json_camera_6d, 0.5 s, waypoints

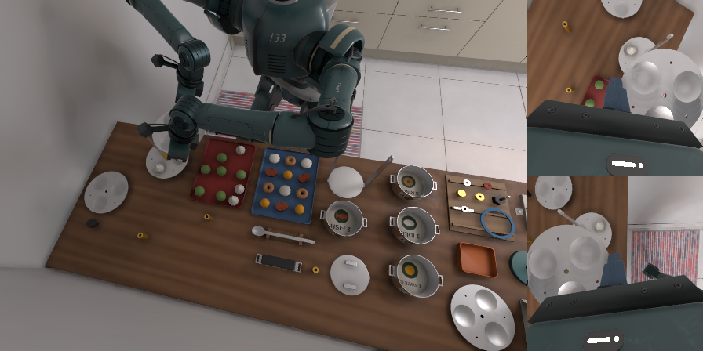R -263 -229 764, -44 32 84, -1 -93 36, 0. L -258 -60 695, -44 37 82, -3 -92 40, 0. Base. Camera 833, -6 -37 -93
{"right": {"position": [-0.263, -0.229, 0.764], "rotation": [-0.896, -0.152, -0.417, -0.007, -0.935, 0.355], "gripper": 0.000}, "left": {"position": [-0.258, -0.060, 0.695], "rotation": [-0.895, -0.151, -0.419, -0.031, -0.917, 0.398], "gripper": 0.000}, "base": [0.000, 0.000, 0.000]}

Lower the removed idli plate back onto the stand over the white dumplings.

{"right": {"position": [-0.312, -0.219, 0.763], "rotation": [-0.897, -0.119, -0.425, -0.059, -0.922, 0.383], "gripper": 0.002}, "left": {"position": [-0.318, -0.068, 0.702], "rotation": [-0.895, -0.118, -0.431, -0.058, -0.926, 0.374], "gripper": 0.000}, "base": [0.000, 0.000, 0.000]}
